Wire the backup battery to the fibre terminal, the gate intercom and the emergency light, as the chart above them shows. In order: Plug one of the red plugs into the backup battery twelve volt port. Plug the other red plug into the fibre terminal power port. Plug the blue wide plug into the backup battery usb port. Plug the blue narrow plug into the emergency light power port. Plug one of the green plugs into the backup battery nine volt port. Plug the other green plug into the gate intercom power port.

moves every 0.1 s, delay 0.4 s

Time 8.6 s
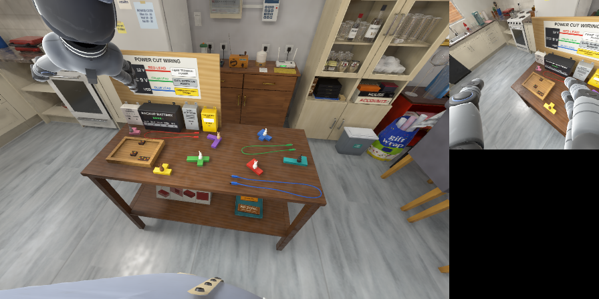C545 R422545354442557558580530552153t500408677i515590678m485590678e575478332 E519545

R499499499
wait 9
B500502500
B500506500
B500512501
B501519502
B501525502
B501531502
B501537503
B502543503
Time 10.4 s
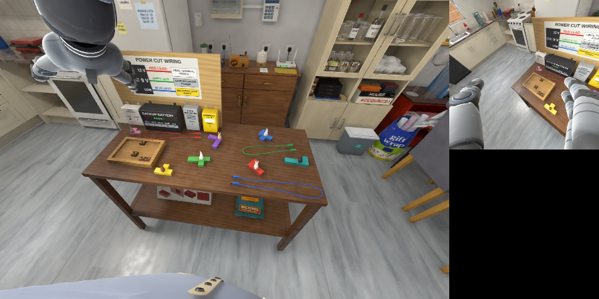C545 R422545355441557558580530552153t500408677i515590678m485590678e574478332 E519545

B502548503
B502553504
B502558505
B502562505
B502565505
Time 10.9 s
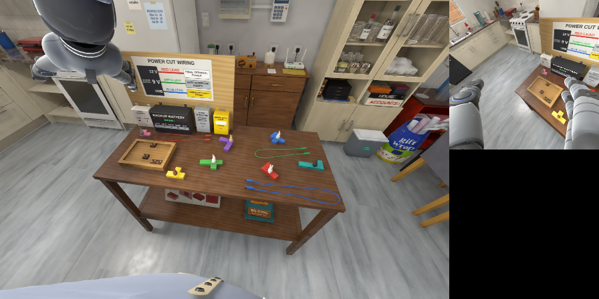C545 R422545355441557558580530552153t500408677i515590678m485590678e574478332 E519545

B502567505
B502570505
B502572505
B502574506
B502574506
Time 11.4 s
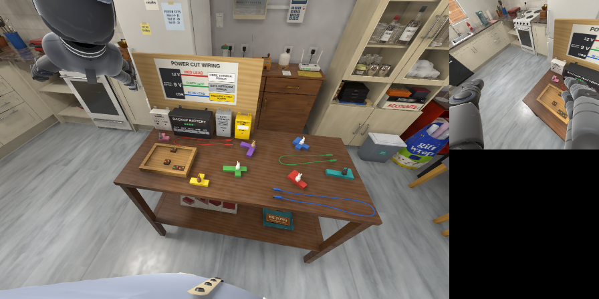C545 R422545354442557558580530552153t500408677i515590678m485590678e575478332 E519545

R498500499 B502574505
B503574505
B503573506
B502571506
B502569505
